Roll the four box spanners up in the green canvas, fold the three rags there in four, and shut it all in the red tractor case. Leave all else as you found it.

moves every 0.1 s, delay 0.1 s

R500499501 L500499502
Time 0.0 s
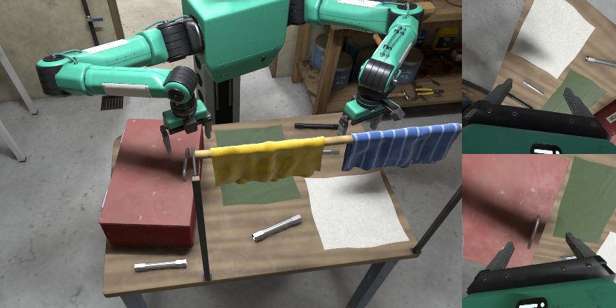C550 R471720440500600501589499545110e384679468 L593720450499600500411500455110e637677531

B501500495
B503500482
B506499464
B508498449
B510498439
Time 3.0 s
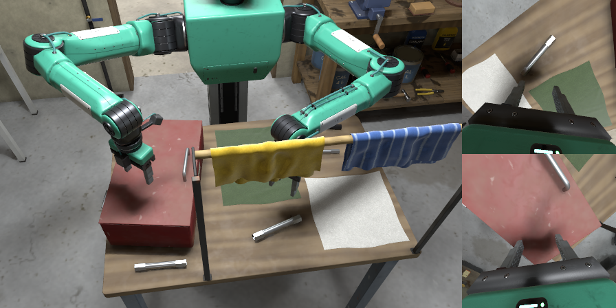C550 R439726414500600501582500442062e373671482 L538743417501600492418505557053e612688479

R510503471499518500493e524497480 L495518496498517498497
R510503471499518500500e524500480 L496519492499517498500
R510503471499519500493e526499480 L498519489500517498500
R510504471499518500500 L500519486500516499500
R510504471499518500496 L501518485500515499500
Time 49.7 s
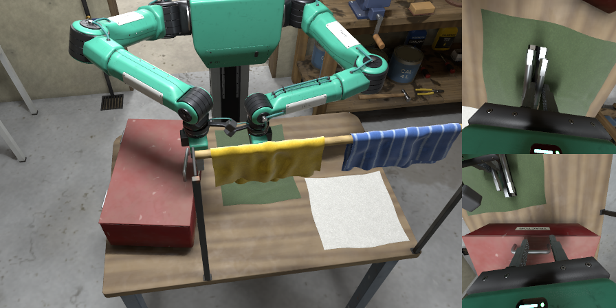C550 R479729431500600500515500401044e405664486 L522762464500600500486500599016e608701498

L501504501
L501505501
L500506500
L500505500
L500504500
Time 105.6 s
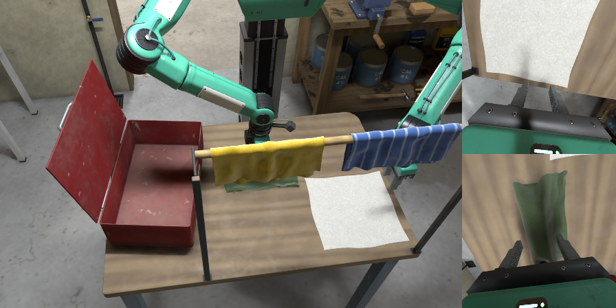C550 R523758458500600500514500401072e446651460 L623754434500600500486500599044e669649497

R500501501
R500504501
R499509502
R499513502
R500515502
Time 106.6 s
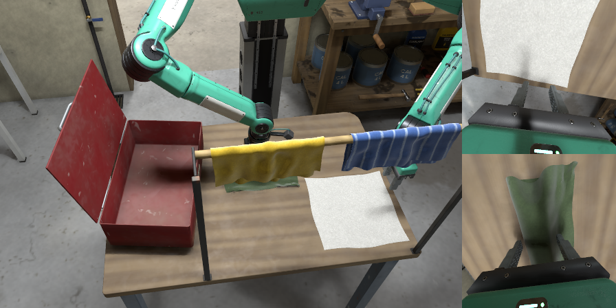C550 R523769459499600500514500401072e448658461 L623754434500600500486500599044e669649497

R500509501
R500508501
R500506501
R499504501
R499502501500500500497
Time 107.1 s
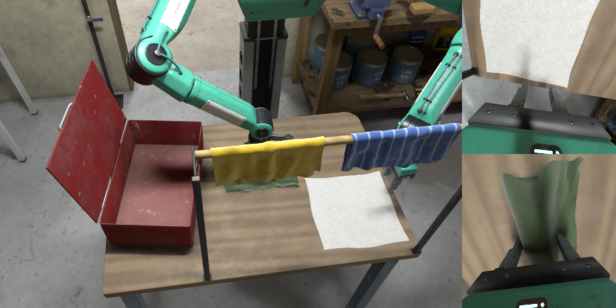C550 R523773459499600500514500401072e449661461 L623754434500600500486500599044e669649497

hold
hold
hold
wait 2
R500499501500500500496
hold
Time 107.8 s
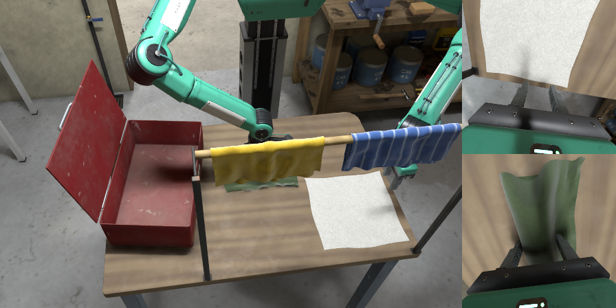C550 R523774459499600500514500401069e449662461 L623754434500600500486500599044e669649497

hold
hold
R499499501500500499495
hold
R499500501500500500497
R500500501
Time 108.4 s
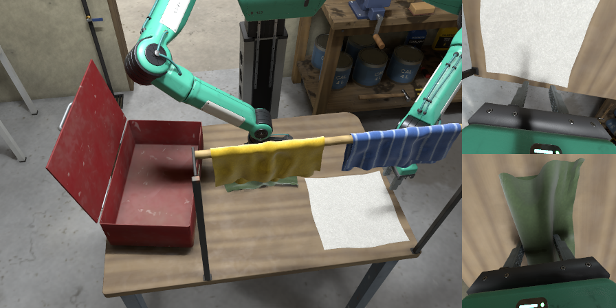C550 R523773459500600500514500401060e449662461 L623754434500600500486500599044e669649497

hold
hold
R499499501500500500496
hold
hold
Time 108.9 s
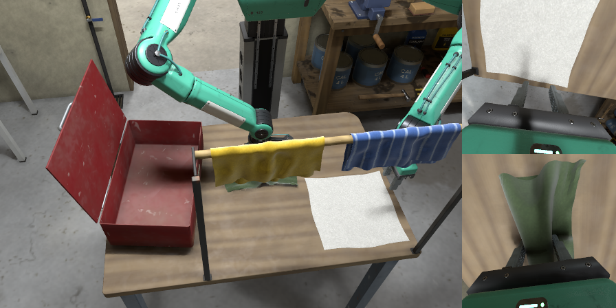C550 R523774459500600501514501401053e449662461 L623754434500600500486500599044e669649497

R500499501
R500499501499500500495
hold
R500499501500500500497
hold
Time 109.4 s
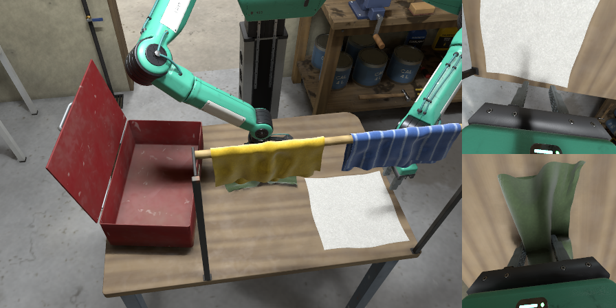C550 R523774459500600500514500401049e449662461 L623754434500600500486500599044e669649497

R500499501500500500495
hold
R499500501500500500495
hold
R499500502500500500495
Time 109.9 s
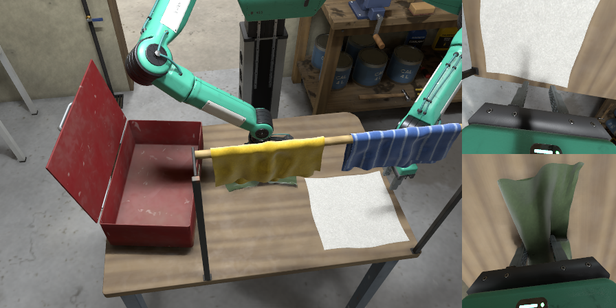C550 R523773459500600500514500401044e449662461 L623754434500600500486500599044e669649497

hold
hold
hold
hold
hold
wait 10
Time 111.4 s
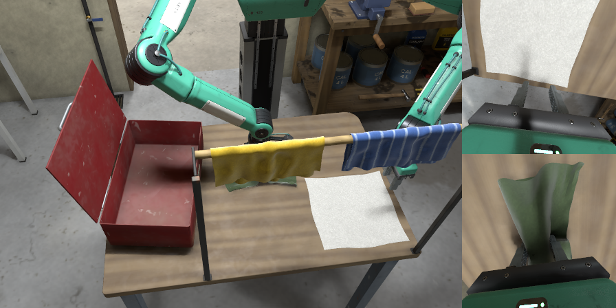C550 R523773459500600500514500401043e449662461 L623754434500600500486500599044e669649497

hold
hold
R499500501501500500510
Re504497498
R500500501500500500500
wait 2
R499500500
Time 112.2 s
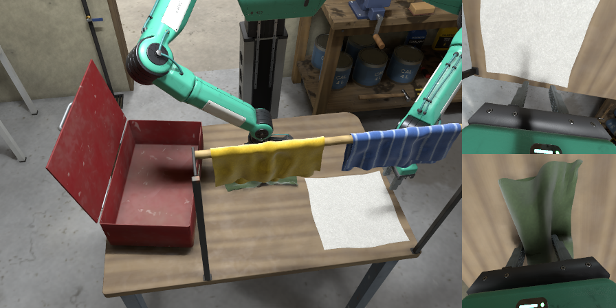C550 R523774459500600500514500401053e450661461 L623754434500600500486500599044e669649497

R499501500
R499502501
hold
R500501501
R500500501
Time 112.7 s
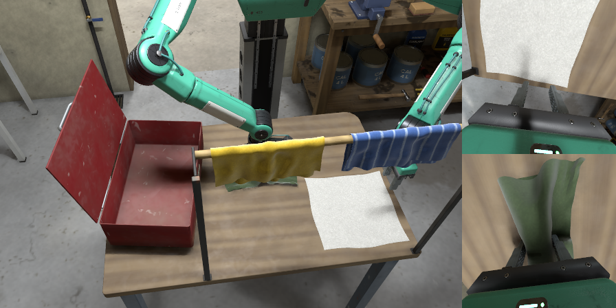C550 R523775459500600500514500401054e450661461 L623754434500600500486500599044e669649497

hold
hold
R499500501
R500501501500500500494
hold
hold
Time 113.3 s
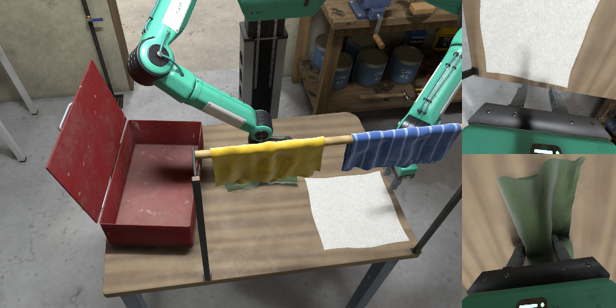C550 R523775459500600500514500401048e450662461 L623754434500600500486500599044e669649497

hold
R499500502500500500495
hold
R499500501500500500495
hold
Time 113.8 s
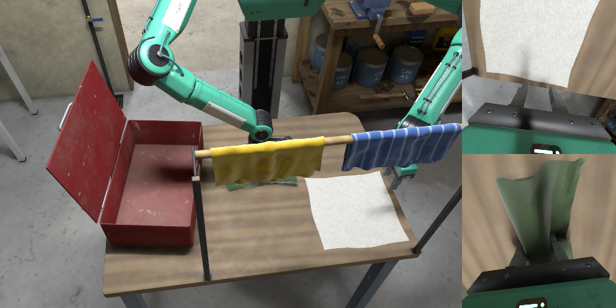C550 R523775459500600500514500401045e450662461 L623754434500600500486500599044e669649497

R499500501500500500495
hold
R499500501500500500504
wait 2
R500499501
R500497501
R499494501
R499490500
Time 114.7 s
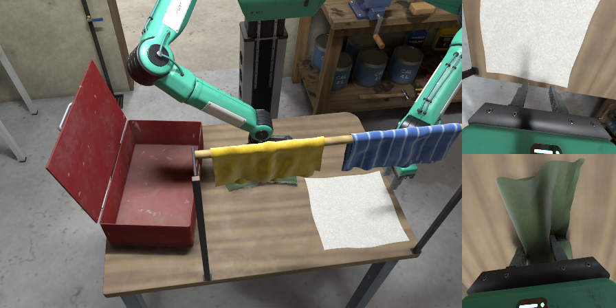C550 R523775459499600500514501401044e450662461 L623755434500600500486500599044e669649497

R500486500500500500504
R501482501
R500477502
R499475501
R499473501
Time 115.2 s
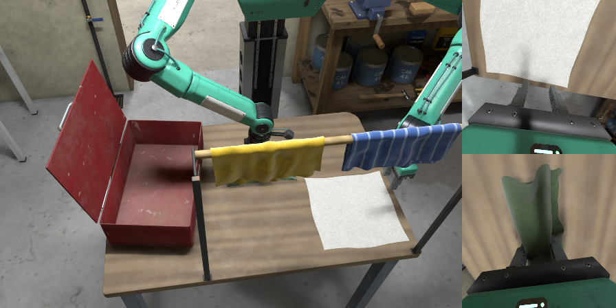C550 R523767459499600501514501401043e448658460 L623754434500600500486500599044e669649497

R500474501
R500478501
R500483501
R499488501
R500492501
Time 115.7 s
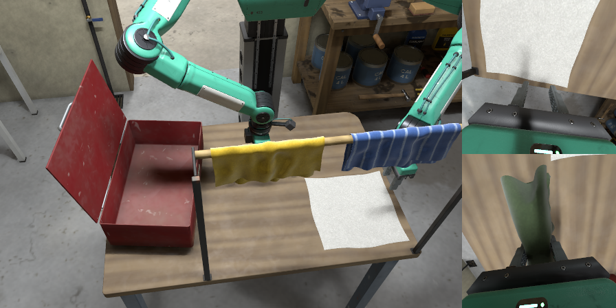C550 R523756459500600501514501401043e445651460 L623754434500600500486500599044e669649497

hold
hold
hold
hold
hold
